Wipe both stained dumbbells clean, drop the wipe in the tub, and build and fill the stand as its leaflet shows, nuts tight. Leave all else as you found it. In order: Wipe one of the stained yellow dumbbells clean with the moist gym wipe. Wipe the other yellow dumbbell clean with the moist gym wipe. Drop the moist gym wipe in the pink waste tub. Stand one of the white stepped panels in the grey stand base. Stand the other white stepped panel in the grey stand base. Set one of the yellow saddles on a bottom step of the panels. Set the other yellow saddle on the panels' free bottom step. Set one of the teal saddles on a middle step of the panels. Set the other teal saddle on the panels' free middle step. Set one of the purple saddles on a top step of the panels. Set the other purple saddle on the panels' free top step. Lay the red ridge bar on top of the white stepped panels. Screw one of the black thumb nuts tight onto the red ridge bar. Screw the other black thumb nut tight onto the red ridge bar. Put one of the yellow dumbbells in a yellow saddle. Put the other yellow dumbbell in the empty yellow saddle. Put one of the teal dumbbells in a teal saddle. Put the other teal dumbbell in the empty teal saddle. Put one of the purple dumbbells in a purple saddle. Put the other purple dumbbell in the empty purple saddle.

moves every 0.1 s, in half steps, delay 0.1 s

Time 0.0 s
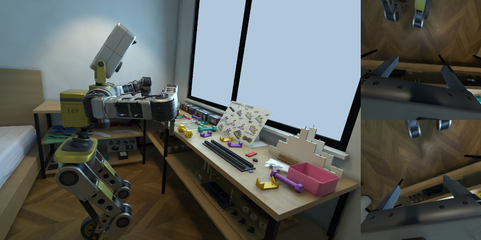C515 R490575478500600500472500596110e487530407 L447571543500600500472500596110e414533606

hold
E491508
E471527
E453544
E451546
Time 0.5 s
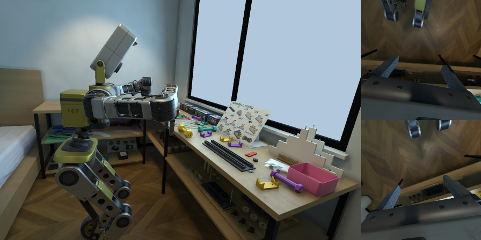C515 R490575478500600500472500596110e487530407 L447571543500600500472500596110e414533606

E466532
hold
hold
hold
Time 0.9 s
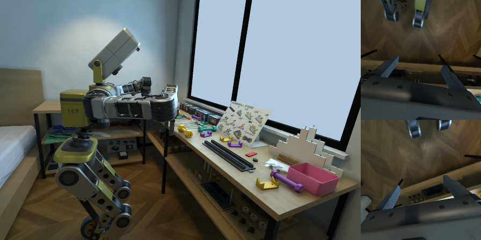C515 R490575478500600500472500596110e487530407 L447571543500600500472500596110e414533606

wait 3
R500498500 L500498500
R500488500e500488500 L500488500e500488500
R500472500e500470500 L500472500e500470500
R500458500e500458500 L500458500e500458500
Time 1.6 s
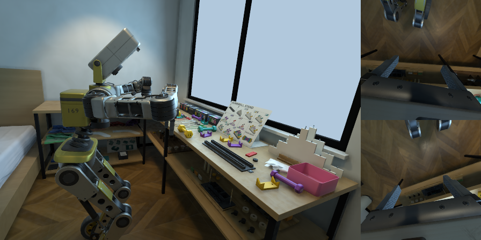C515 R490574478500600500472500596110e487529407 L447570543500600500472500596110e414532606

R500450500e500454500 L500450500e500454500
R500450500e500456500 L500450500e502456499
R500452500e500456500 L500452500e502456499
R500462500e500458500 L500462500e500458500
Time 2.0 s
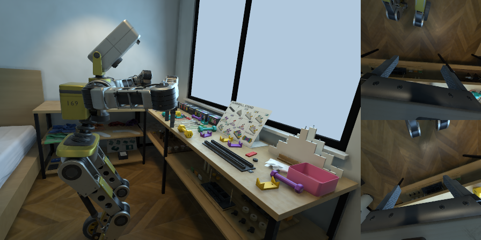C515 R490564478500600500472500596110e487519407 L447559544500600500472500596110e415522606

R500476500e500466500 L500476500e498466501
hold
hold
hold
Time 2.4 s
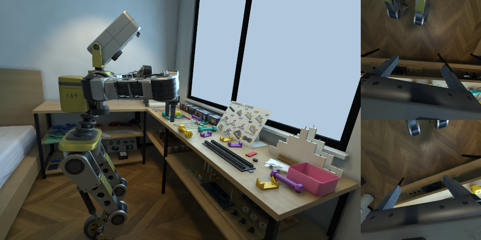C515 R490558478500600500472500596110e487512407 L447554543500600500472500596110e414516606

R500496500
L500498500
B501500499
B506500492
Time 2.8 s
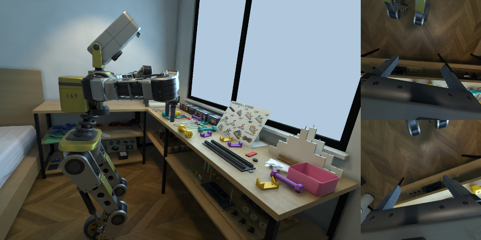C515 R490558478500600500472500596110e487512407 L447554543500600500472500596110e414516606

B515500482
B525499470
L504500499 B533499459
R502502499 B541498449
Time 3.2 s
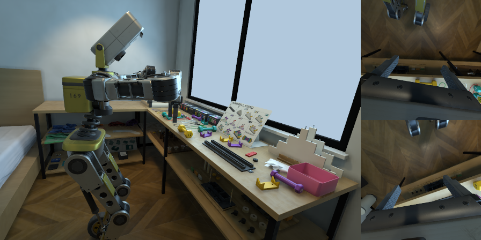C515 R495558475500600500477500597110e489512403 L456554542500600500477500597110e427516606

B548498442
B553497435
B557496429
R500500498 L500500498 B560496426
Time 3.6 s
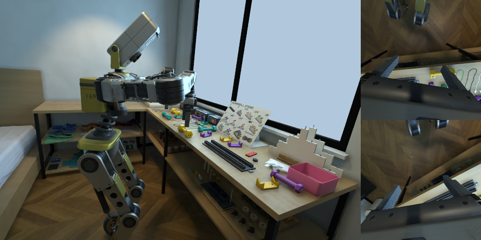C515 R513558460500600500494500600110e494512391 L486554533500600500494500600110e469516601

R500500496 B561496424
B561495424
B559495426
B557496430
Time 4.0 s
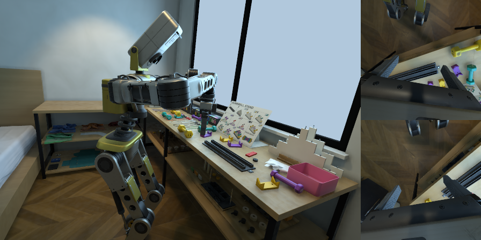C515 R532558436500600500518500598110e497512373 L523554514500600500518500598110e522516584

B553497435
B547497441
B540498449
R498498501 B532499459
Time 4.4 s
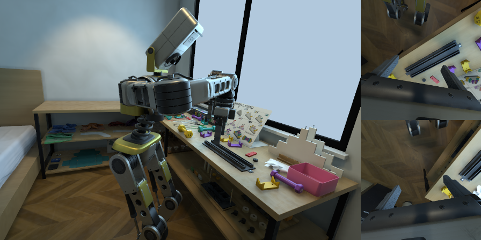C515 R543558412500600500537500593110e496512358 L550554490500600500537500593110e563516559

B524499470
B516500481
R499500503 B507500491
L499500503 B501500490
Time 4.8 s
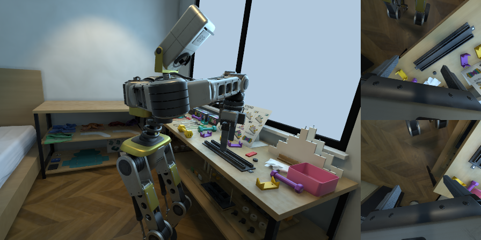C515 R547558400500600500546500589110e495512351 L561554477500600500546500589110e581516544

B499500476
B499500458
R500500496 B500500445
B501500440
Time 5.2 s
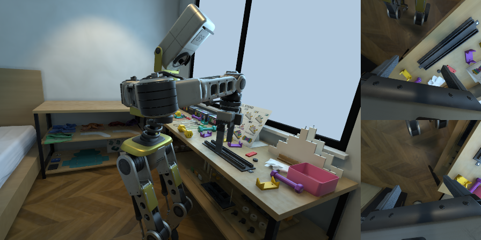C515 R542558395500600500553500585110e486512350 L561554471500600500553500585110e586516536

B501500442
B500500451
B500500466
B500500484
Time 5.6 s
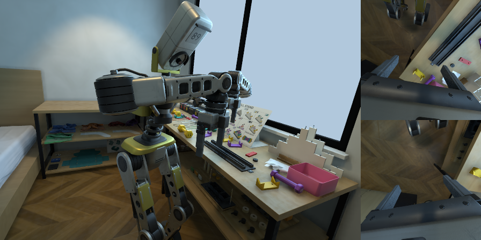C515 R527558384500600500567500575110e465512350 L560554456500600500567500575110e596516516

R503500503 L501500501
hold
hold
hold
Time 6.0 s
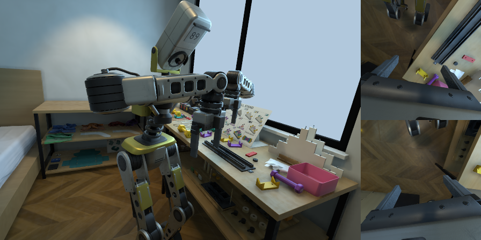C515 R525558384500600500569500573110e462512350 L560554453500600500569500573110e597516513

L515508505500496500500
L535518511500492500492
L558528517500488500500
L576536522500484500487
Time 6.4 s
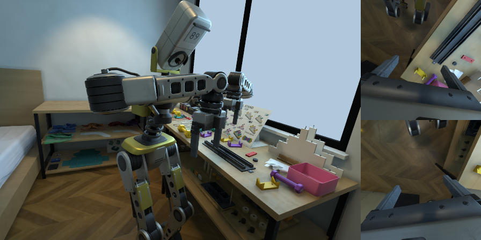C515 R525558383500600500569500573110e462512350 L563556455500600500567500575110e597517516

L586540526500480500500
L590542528500480500494
L591544526500480500500
L591544526500480497494
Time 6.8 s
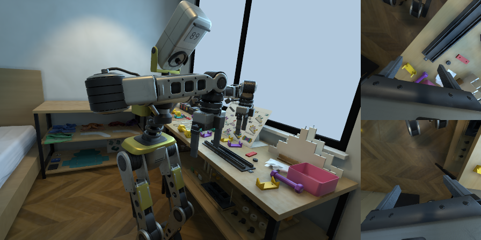C515 R525558383500600500569500573110e462512350 L582564460499600500556500583091e593521530

L588542526500480497500
L588542526500480500494
L591542526500480500500
L591544526499480499494
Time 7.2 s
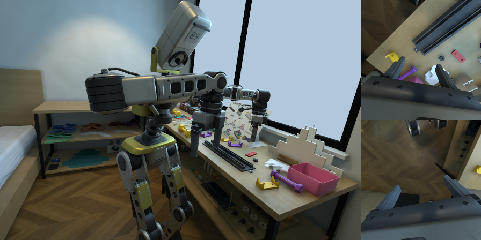C515 R525558383500600500569500573110e462512350 L602574466499600500542500591079e590523537

L590544525500480497500
L590542525501480499495
L590542525500480500500e507502485
L590542525499480499494
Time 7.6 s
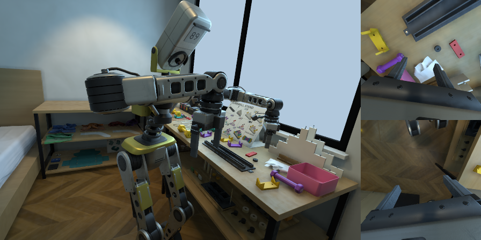C515 R525558383500600500569500573110e462512350 L622584472500600500527500596068e590526536

L587540525499482499500
L579538522500482500500
L562530516501486499500
L541520508500492497500
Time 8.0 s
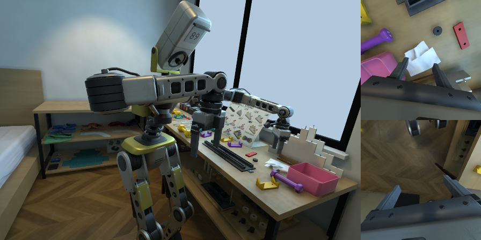C515 R525558383500600500569500573110e462512350 L641593478499600500513500599062e593528530

L521510502499496499500
L507502499500498500497
L500500497500500500497
hold
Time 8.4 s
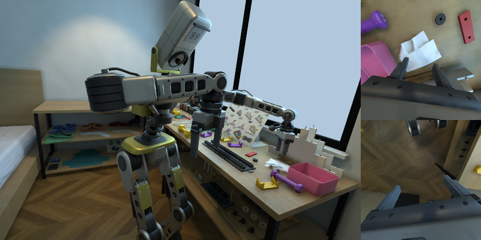C515 R525558383500600500569500573110e462512350 L647596480500600500509500600060e594529526

hold
hold
L500512497
L500528494
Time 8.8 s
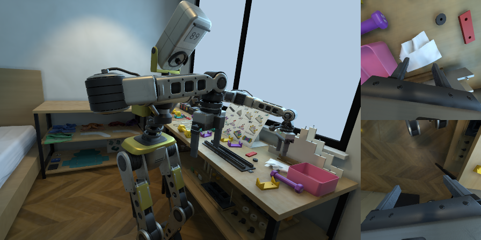C515 R525558383500600500569500573110e462512350 L647596479500600500509500600059e594529526

L502546493
L504556493
L500558494
L500554497
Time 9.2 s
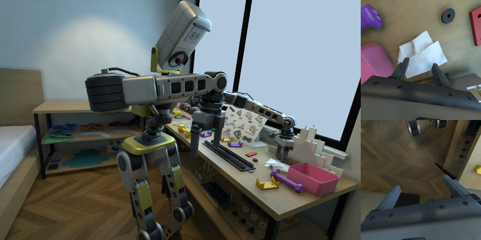C515 R525558383500600500569500573110e462512350 L647607478500600500509500600059e594533523

L500542500
L500528500
L500514500
hold
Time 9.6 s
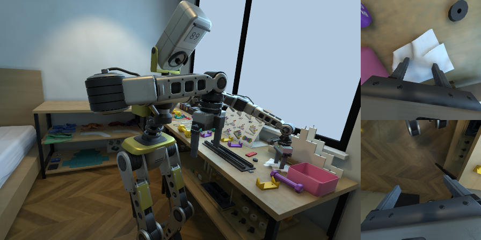C515 R525558383500600500569500573110e462512350 L647615478500600500509500600059e594537520

hold
L500500500500500500490
L500500500500500500490
L500500500500500500490
L500500500500500500490
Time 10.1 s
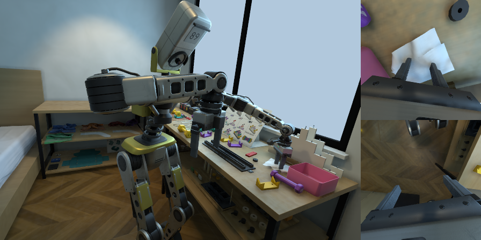C515 R525558383500600500569500573110e462512350 L647615478500600500509500600049e594537520

L500500500500500500490
L500500500500500500490
L500500500500500500490
L500500500500500500490
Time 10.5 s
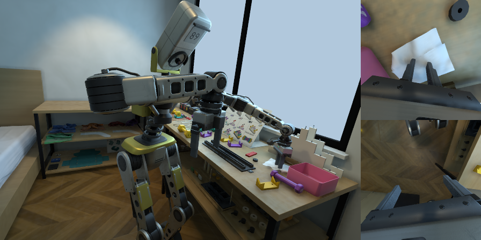C515 R525558383500600500569500573110e462512350 L647615478500600500509500600029e594537520

L500500500500500500490
L500500500500500500491
L500500500500500500495
L500500500500500500495
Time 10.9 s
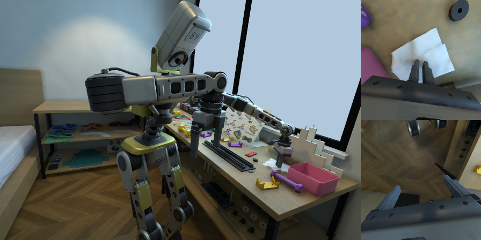C515 R525558383500600500569500573110e462512350 L647615478500600500509500600010e594537520

hold
hold
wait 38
L501486499500500500540
L501478499500500500540
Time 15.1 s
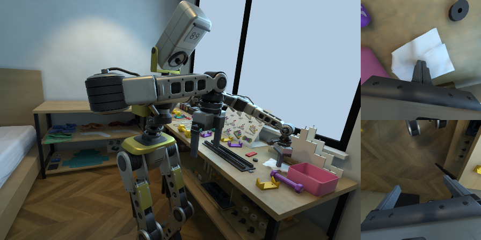C515 R525558383500600500569500573110e462512350 L647615478500600500509500600002e594537520

L500490500500500500540
L499510501500500500520
L500518500
L500518500
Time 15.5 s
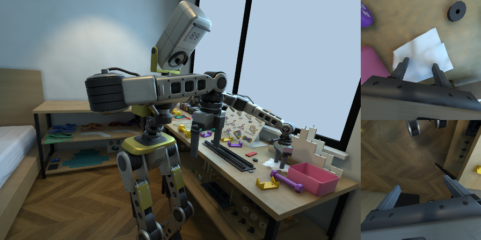C515 R525558383500600500569500573110e462512350 L647614478500600500509500600060e594536521

L500510500
hold
hold
L500502500500500500490
L500502500500500500490
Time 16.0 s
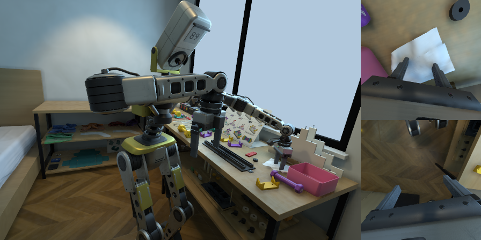C515 R525558383500600500569500573110e462512350 L647616478500600500509500600060e594537520

L500502500500500500490
L500502500500500500490
L500502500500500500490
L500502500500500500490
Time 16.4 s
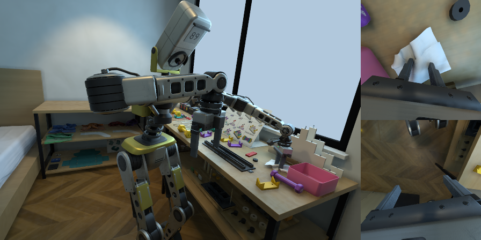C515 R525558383500600500569500573110e462512350 L647616478500600500509500600039e594537520

L500502500500500500490
L500502500500500500490
L500502500500500500490
L500502500500500500490
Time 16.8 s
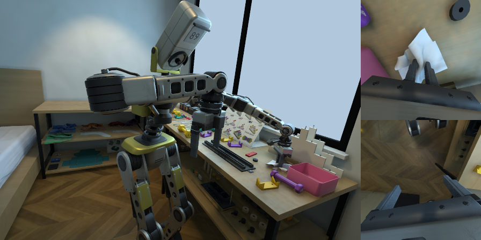C515 R525558383500600500569500573110e462512350 L647616478500600500509500600019e594537520

L500502500500500500491
L500502500500500500495
L500502500500500500495
hold
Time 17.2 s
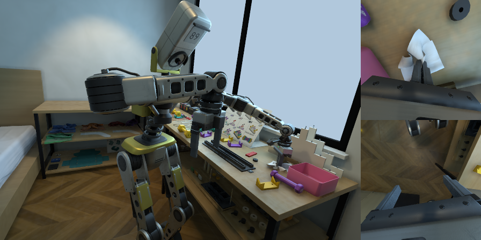C515 R525558383500600500569500573110e462512350 L647616478500600500509500600003e594537520

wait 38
R492506486 L500486500
R481514468 L500466500
R470524448 L500444500
R461532432 L500428500
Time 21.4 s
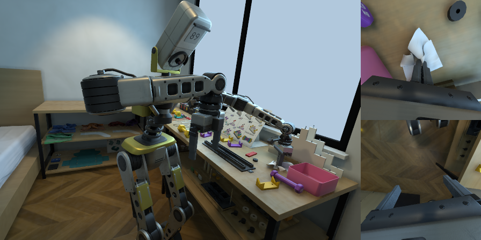C515 R523559380500600500569500573110e458513349 L647612478500600500509500600003e594535521

R454536422 L500420500
R453538421 L500420500
R454536422 L500420500
R458534427 L500424500
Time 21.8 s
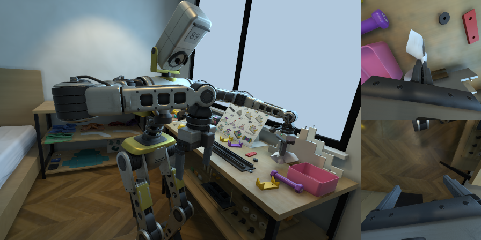C515 R514567364500600500569500573110e443518348 L647595478500600500509500600003e594529525

R468526443 L500440500
R477518461 L500458500
R489508480 L500480500
hold
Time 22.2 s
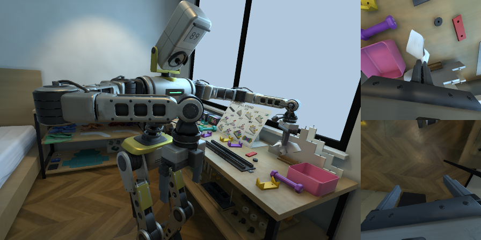C515 R506573351500600500569500573110e434521349 L647581478500600500509500600003e594525527

hold
L500500500
L500500500
hold
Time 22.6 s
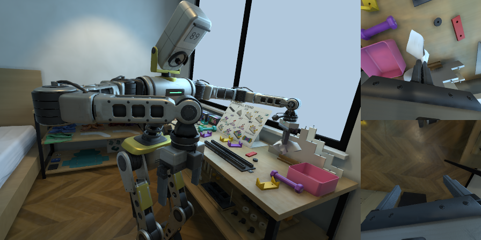C515 R506573350500600500569500573110e434521349 L647581478500600500509500600003e594525526

hold
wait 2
B496500498
B489500495
B480500491
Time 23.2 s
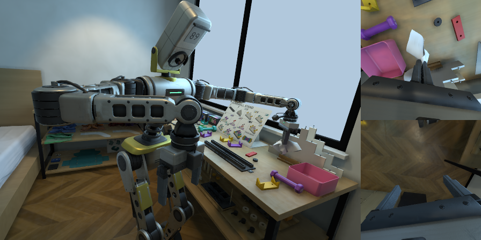C515 R505573350500600500569500573110e433521350 L647581478500600500509500600003e594525527

B471500486
B463501482
B457501479
L500500500 B451501477
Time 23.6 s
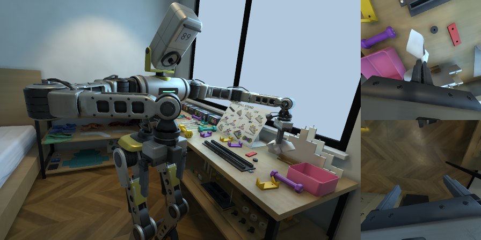C515 R492573358500600500572500570110e420521360 L639581479500600500513500599003e587525530

B445501474
R497500500 B440502471
L499498502 B436502469
B434502468
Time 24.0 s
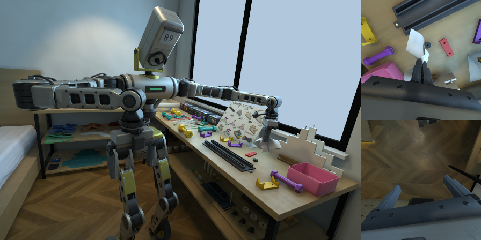C515 R466573374500600500577500564110e394521382 L622581483500600500521500598003e575525538

B432502468
B432502468
L500500500 B432502468
B434502468
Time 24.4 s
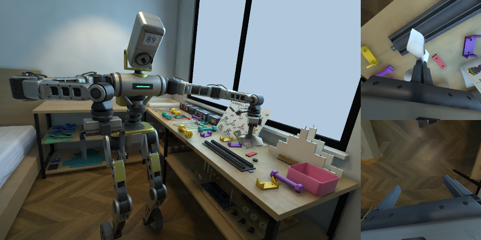C515 R435573398500600500583500556110e364521413 L601581491500600500531500595003e560525550

B437502469
B441502471
B446501474
B451501477
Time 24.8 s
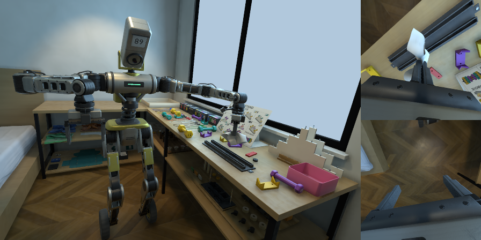C515 R408573423500600500588500547110e340521444 L583581499500600500540500592003e548525562

B457501480
B465501483
R503500499 L502502501 B473500487
B481500491
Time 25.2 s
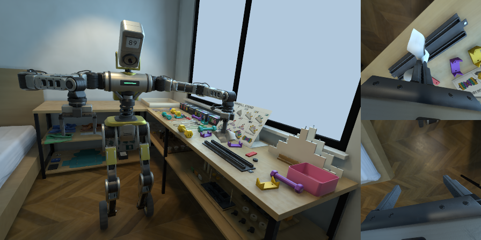C515 R392573441500600500591500542110e325521467 L571581506500600500546500589003e540525571

B489500495
hold
B500500506
B501500514
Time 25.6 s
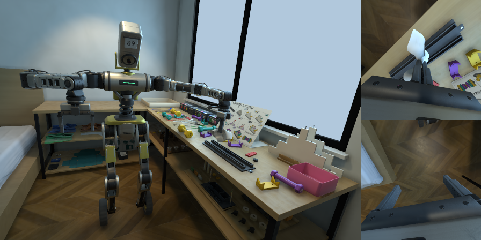C515 R387573446500600500592500540110e321521474 L568581509500600500547500588003e538525574

B500500522
R502500501 L501500503 B499500529
B499500537
B500500544
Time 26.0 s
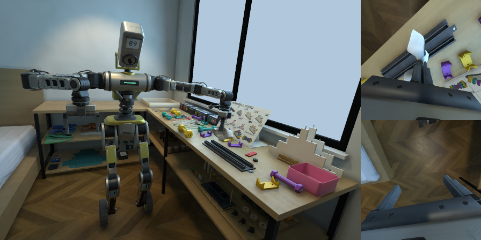C515 R395573445500600500589500546110e327521468 L571581519500600500541500591003e537525582

L501500503 B500500550
R502500501 B500500556
L499500502500498500500 B500500562
L500500500 B500500567
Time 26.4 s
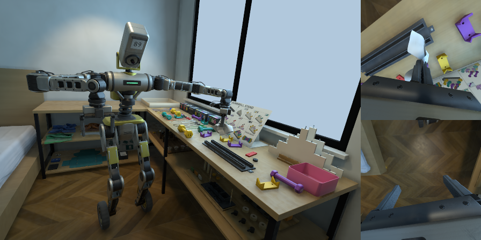C515 R415573445500600500581500559110e344521457 L577581545500600500527500596003e534525602

B500500571
B500500574
B500500577
B500500580
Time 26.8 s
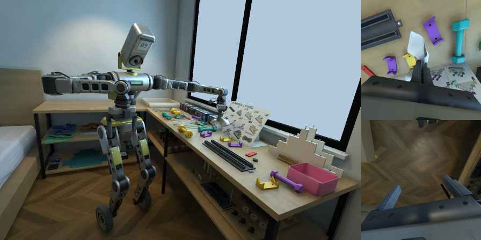C515 R442573449500600500566500575110e370521446 L578581582500600500505500600003e523525629

L500500503 B500500581
B500500581
B500500580
B500500579
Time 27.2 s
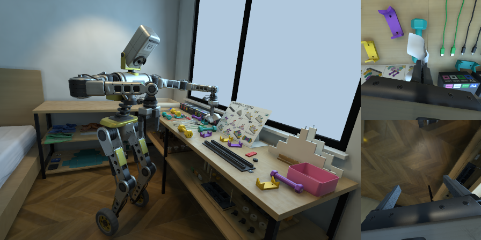C515 R471573462500600500545500589110e402521440 L570581624500600500480500598003e505525656

B500500578
B500500575
B500500571
L500500498 B500500567
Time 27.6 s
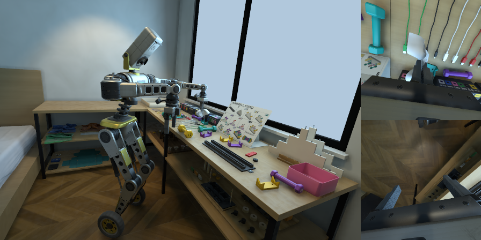C515 R495573480500600500523500597110e433521442 L552581662500600500457500590003e481525677

B500500563
B500500557
L502500500 B500500551
B500500545
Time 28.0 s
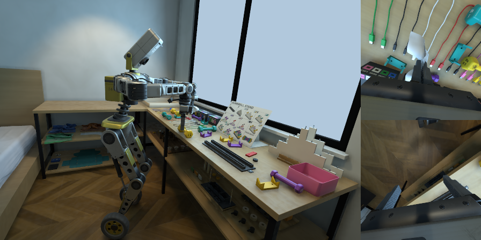C515 R510573499500600500503500600110e457521450 L531581688500600500440500580003e459525689

B500500538
R500500498 B500500530
L502498498 B500500523
B500500515
